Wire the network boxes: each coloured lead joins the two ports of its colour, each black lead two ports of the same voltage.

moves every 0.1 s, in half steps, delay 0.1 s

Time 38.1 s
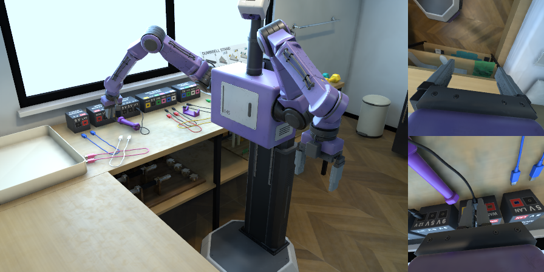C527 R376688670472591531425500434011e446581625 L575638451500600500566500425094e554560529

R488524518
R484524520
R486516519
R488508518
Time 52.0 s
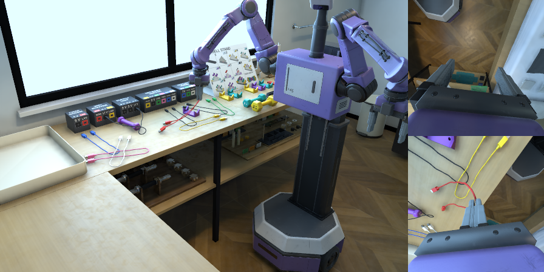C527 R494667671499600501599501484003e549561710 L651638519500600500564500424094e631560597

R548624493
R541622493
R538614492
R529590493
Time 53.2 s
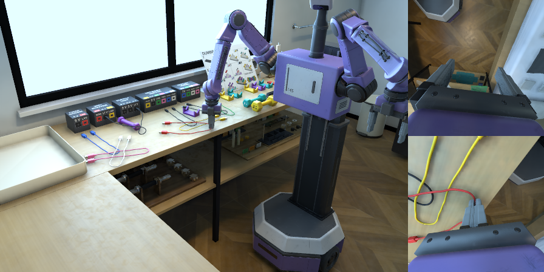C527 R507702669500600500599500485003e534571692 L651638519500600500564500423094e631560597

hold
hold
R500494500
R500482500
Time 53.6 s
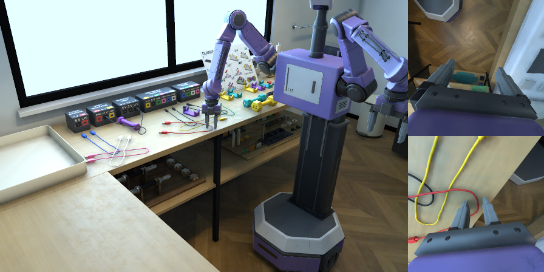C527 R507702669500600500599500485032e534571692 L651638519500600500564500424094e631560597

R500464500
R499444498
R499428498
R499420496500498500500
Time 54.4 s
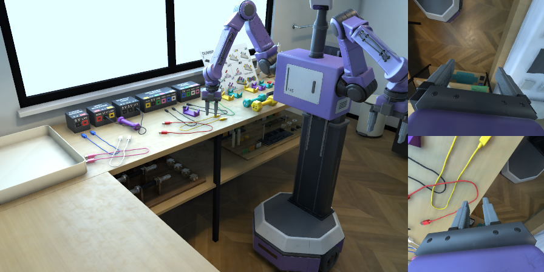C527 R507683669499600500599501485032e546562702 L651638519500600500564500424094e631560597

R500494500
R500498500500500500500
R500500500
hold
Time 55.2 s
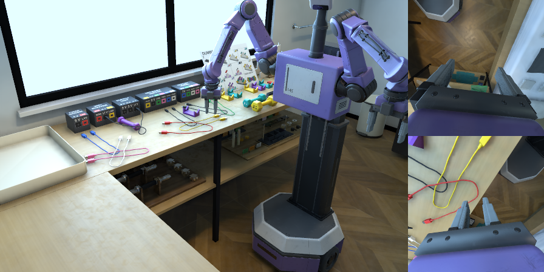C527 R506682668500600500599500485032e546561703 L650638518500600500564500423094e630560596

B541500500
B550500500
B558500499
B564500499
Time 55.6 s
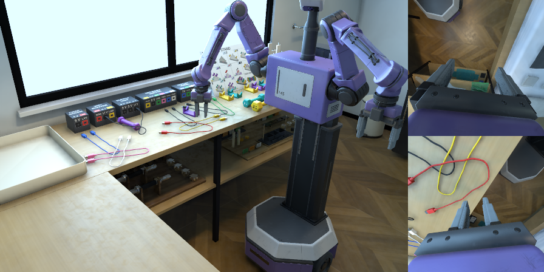C527 R492682656500600500599500485032e534561693 L636638506500600500564500423094e618560586

B568500499
B570500500
B571500500
B570500499
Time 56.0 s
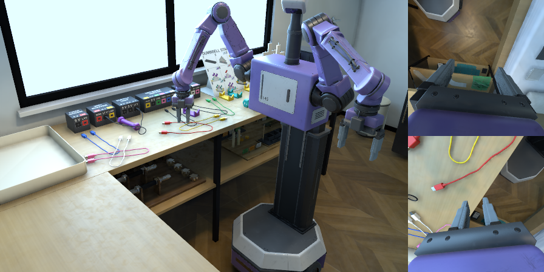C527 R471682638500600500599500484032e514561675 L614638488500600500564500423094e597560568

B567500499
B562500499
B555500500
B546500500
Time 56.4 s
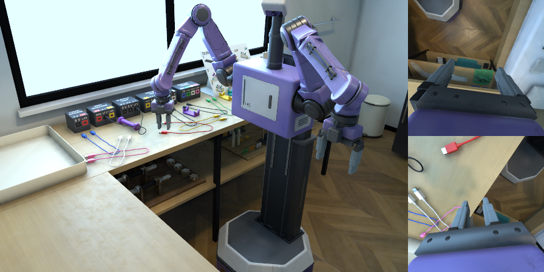C527 R450682621500600500599500484032e492561657 L593638470500600500564500423094e576560550

B537500500
B527500500
B516500500
hold
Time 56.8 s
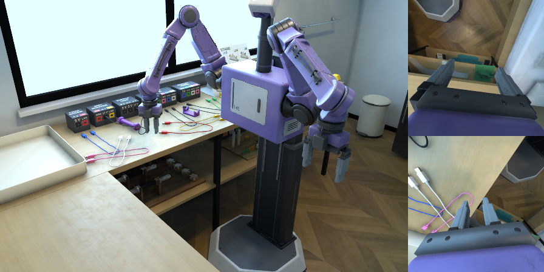C527 R439682612501600500599500484032e480562647 L582638461500600500564500423094e563560540

hold
hold
hold
hold
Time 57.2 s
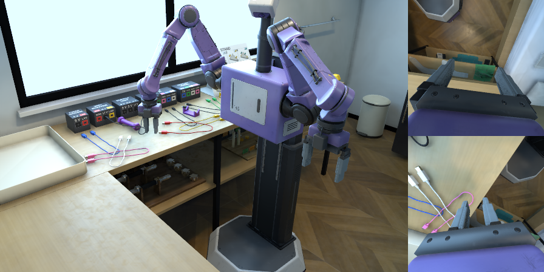C527 R439682612500600500599500484032e479561646 L582638461500600500564500423094e562560539

R499502510499508498500
R502504525498518494497
R501510557494534487500
R497518583491546482500
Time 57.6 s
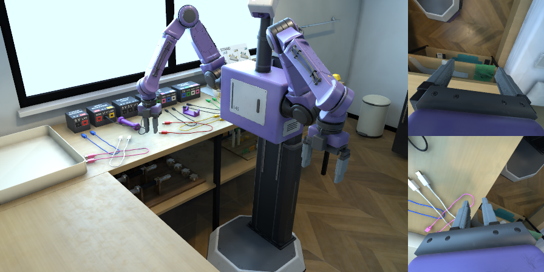C527 R439682614502600499598498478029e479562647 L582638461500600500564500423094e562560539

R498524599489556479500e487520568
R501526600486562478500e494514549
R508522588485566481500e499506524
R514518572486568485500e503500508
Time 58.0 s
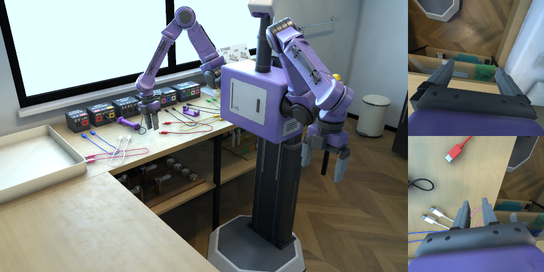C527 R439686631513598489583483447029e477564658 L582638461500600500564500423094e562560539

R520514556488570489500e506496498
R527512545486572490500e508494495
R528512539486574493500e511492495
R527510537485574495500e513494501
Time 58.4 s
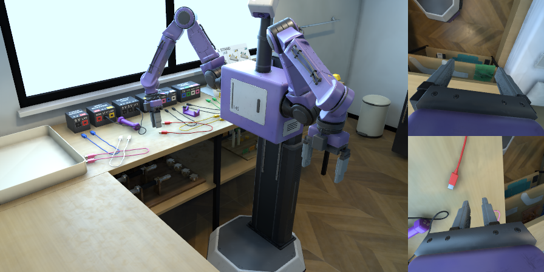C527 R442689641513596474552472420029e478564659 L582638461500600500564500423094e562560539

R527506537486574497500e514492500
R526500540486574497500e515490497
R522490545490570499500e519486485
R516486547493562500500e518486481
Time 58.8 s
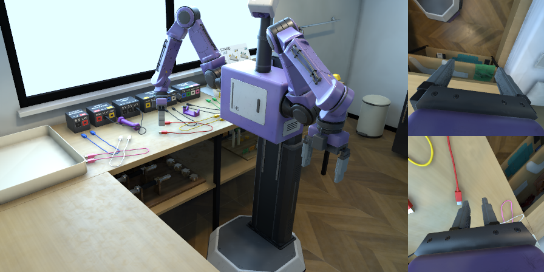C527 R447690648500593463512463408029e480563659 L582638461500600500564500423094e562560539

R509500532496542501500e499496484
R505520516e478510493
R501524504500506500500e473514499
hold
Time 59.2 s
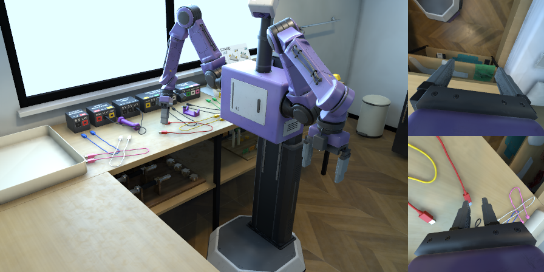C527 R448691653491592461490461409029e481562657 L582638461500600500564500423094e562560539

hold
hold
hold
R503512505500494500495e486508500
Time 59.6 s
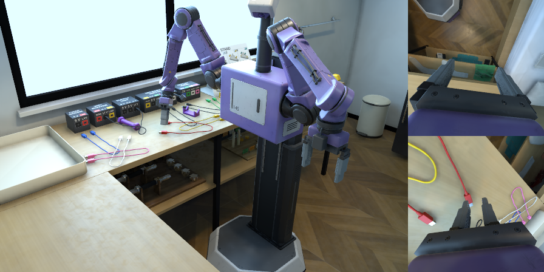C527 R448692653490592462490461409029e479563657 L582638461500600500564500423094e562560539

R504524509500490500500e470518498
R507542510500488500500e453530502
R504550507500490500500e449536507
R504548499e454536511
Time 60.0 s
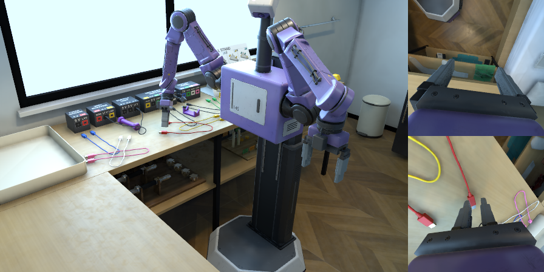C527 R449696655493592461495461408024e475566656 L582638461500600500564500423094e562560539

R501538497e465530509
R502522496
R501510497
hold
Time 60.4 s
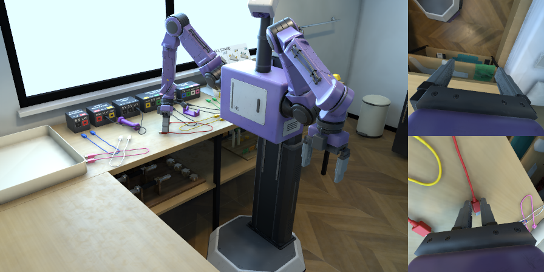C527 R449702654493592461496461408024e468571658 L582638461500600500564500423094e562560539

hold
R500504500500500500476
hold
hold
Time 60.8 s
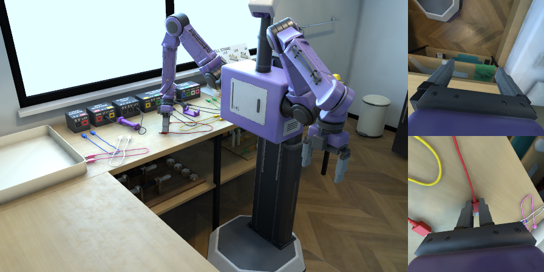C527 R449702655493592462496461408016e468571657 L582638461500600500564500423094e562560539

R499508496
hold
hold
hold
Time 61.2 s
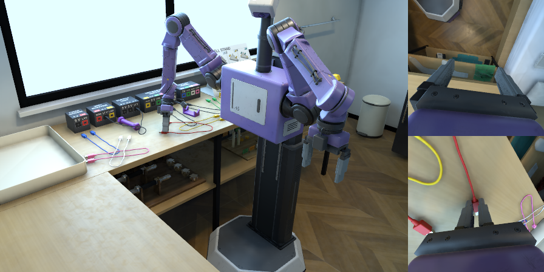C527 R449702655493592462496462408016e468571657 L582638461500600500564500423094e562560539

R501508497499500498510
R501508497499500498505
hold
hold
R498504497498500501500
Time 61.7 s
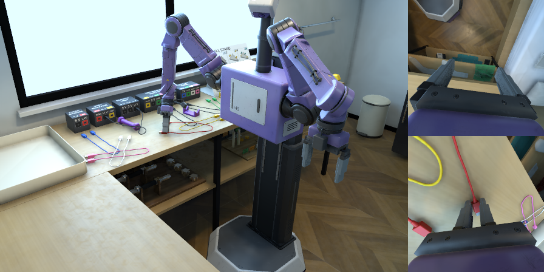C527 R449702655494592462496461408020e468571657 L582638461500600500564500423094e562560539

R496506498e493506500
R496508498e491508497
hold
R496508498500500500480
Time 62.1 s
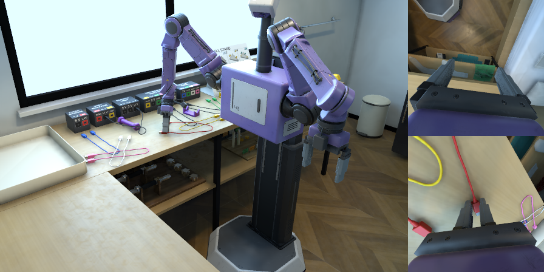C527 R449702655494592462496461408020e467571656 L583638461500600500564500423094e562560539

hold
R496508498498500501500
hold
hold
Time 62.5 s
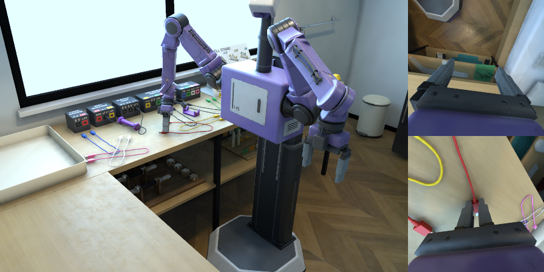C527 R449702655494592462496461408016e467571655 L583638461500600500564500423094e562560539

hold
R498492497e501496483
R498472497e509484458
R497436495e533462433
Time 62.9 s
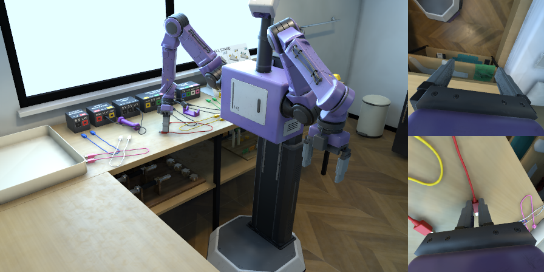C527 R449701655493592462496461408015e467571655 L582638461500600500564500423094e562560539

R499400498e556450406
R502374499e571448386
R503366501e575462377
R500366500e579472391
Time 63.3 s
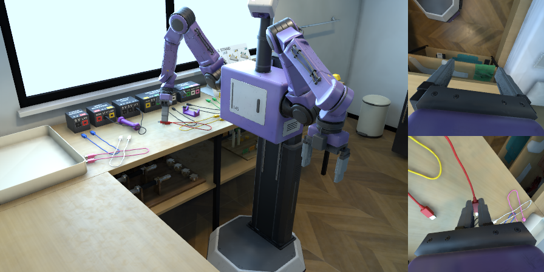C527 R449684654493592461496461408015e475564640 L582638461500600500564500423094e562560539

R493368500502502499500e575486398
R477374501504510499500e569492416
R456382505509518499500e557498434
R423408510513532498500e526508452
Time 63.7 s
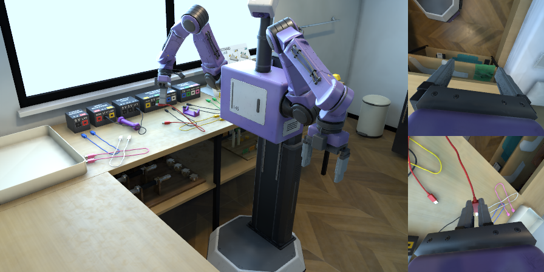C527 R447662654492593464493463407015e489560622 L582638461500600500564500423094e562560539

R396438516519544497500e491522458
R373476518526552495500e459534463
R366500518527556494500e440540470
R366514518527558494500
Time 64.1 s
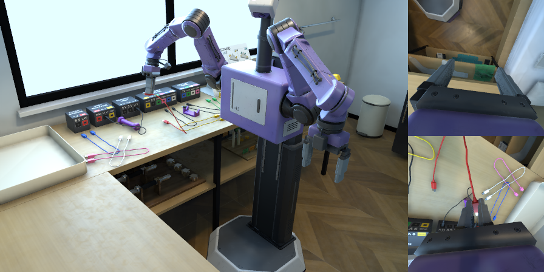C527 R429652657487597478469475408015e490563614 L582638461500600500564500423094e562560539

R369518519526558492500
R371522518525554491500
R371528518522550490500
R374540516518540491500e404580515
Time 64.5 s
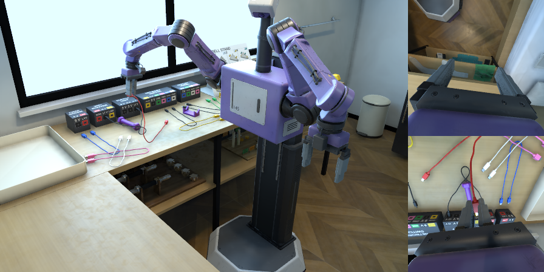C527 R406655659488599498438491422015e476572610 L582638461500600500564500423094e562560539

R378550515512530492500e407584530
R383562512507518496500
R391570512504510499500
R402580511
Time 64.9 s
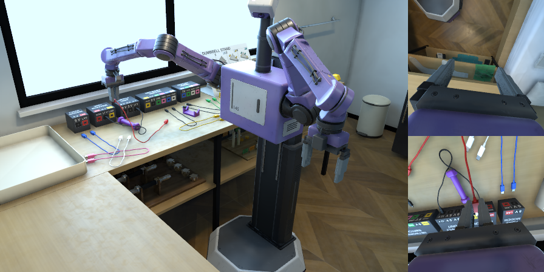C527 R385664661494600507426500433015e459587614 L582638461500600500564500423094e562560539

R419586512
R443590511
R463590510e469568525
R481578508
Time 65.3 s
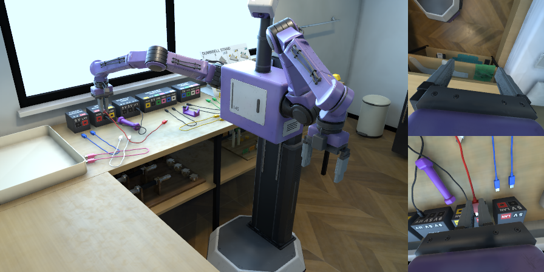C527 R371679663494600508425501434015e448600623 L582638461500600500564500423094e562560539

R492560505
R498534504
hold
hold
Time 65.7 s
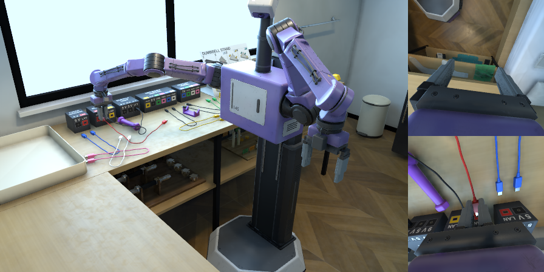C527 R369689664493599508425500434015e446608625 L582638461500600500564500423094e562560539

hold
R501500483498500497500
R502502467495500496500
R504518452494500494500
R504534452495500496500
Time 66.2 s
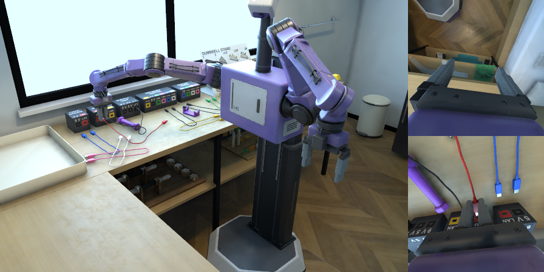C527 R370689661495600507425500434015e446608625 L582638461500600500564500423094e562560539

R504548466496500498500
R502552484
R501550497
R500544500
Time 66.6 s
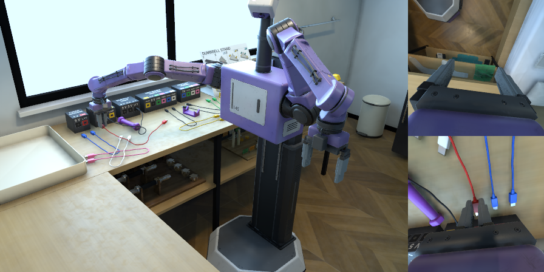C527 R370696655496600504425500434015e445611623 L582638461500600500564500423094e562560539

R500526500
R500512500500500500500
hold
hold
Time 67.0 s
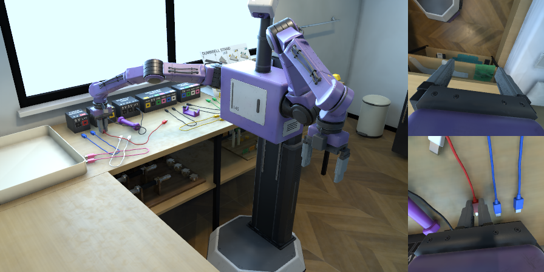C527 R370702655496600504425500434015e444615624 L582638461500600500564500423094e562560539

hold
R500500500500500500510
hold
hold
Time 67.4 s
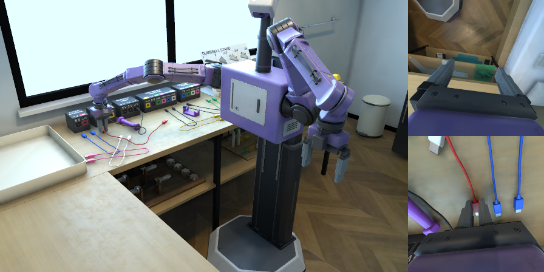C527 R370702655496600504425500434025e444615624 L582638461500600500564500423094e562560539

hold
R500498500
R500488500e500502493
R500474500e503490493
R502452499e506474491
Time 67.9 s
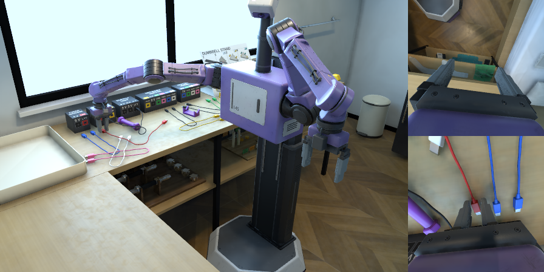C527 R370701655496600504425500434025e445615624 L582638461500600500564500423094e562560539

R502436499e508462495
R500436500
R501452502
R500474500
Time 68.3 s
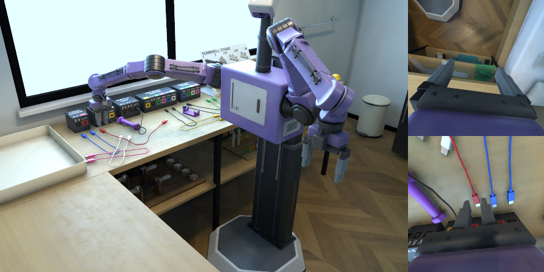C527 R371691655496600504425500434025e446609623 L582638461500600500564500423094e562560539

hold
hold
hold
R500498500504498502505
R499500503509494506500
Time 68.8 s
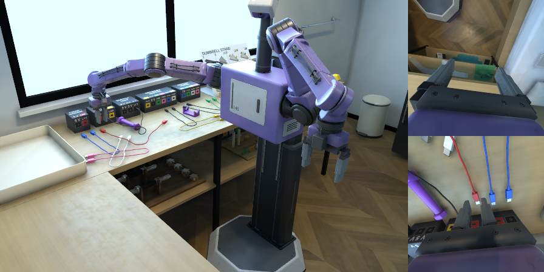C527 R370689655496600504425500434025e446608623 L582638461500600500564500423094e562560539

R499500503513488513500
R499504506517484515500
R499520503514486515500
R499538503511490510500
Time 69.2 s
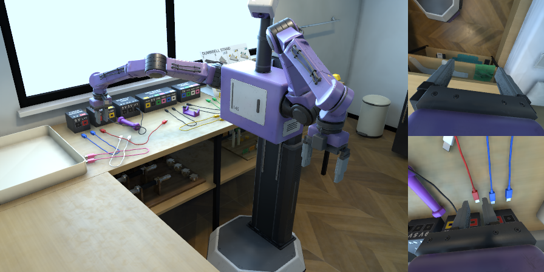C527 R370689655490599510429500430030e448607618 L582638461500600500564500423094e562560539

R499556503
R498560501
R500556500e491536501
R500544500
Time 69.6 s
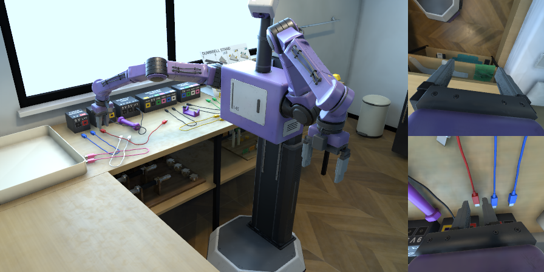C527 R370697656485598514432500427030e448611615 L582638461500600500564500423094e562560539

R502528499
hold
hold
R500500500
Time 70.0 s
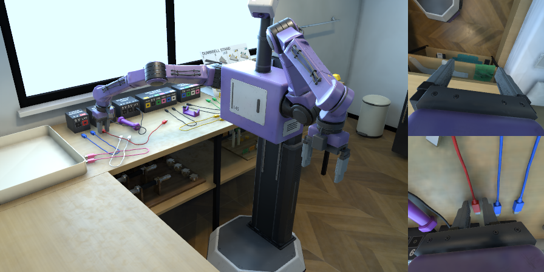C527 R370703656485598514432500427030e447615615 L582638461500600500564500423094e562560539

R500500500500500500470
hold
hold
hold
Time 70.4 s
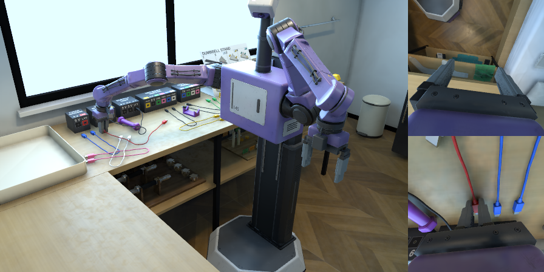C527 R370703656485598514432500427015e447615615 L582638461500600500564500423094e562560539

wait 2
R500482500
R500460500
R500424500
R501402504501502502500e516446492
R503408529505512504500e514458493
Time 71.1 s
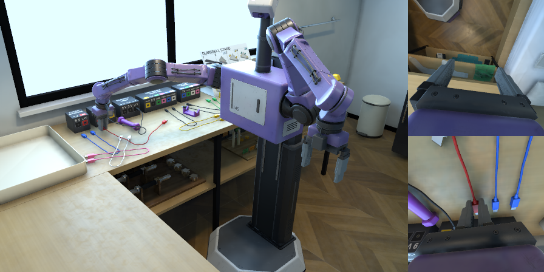C527 R370698656485598514432500427015e448611615 L582638461500600500564500423094e562560539

R502438551507520507500
R501500552509520506500
R494548538
R486562526
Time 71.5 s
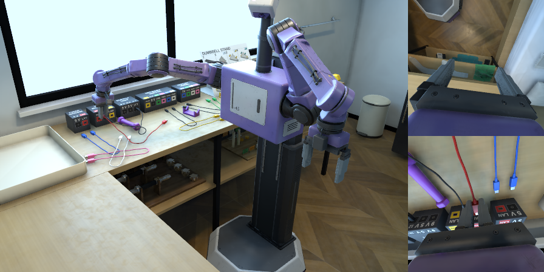C527 R370685662483597518426500433015e450606615 L582638461500600500564500423094e562560539

R482544524
R485518517
hold
R499500503
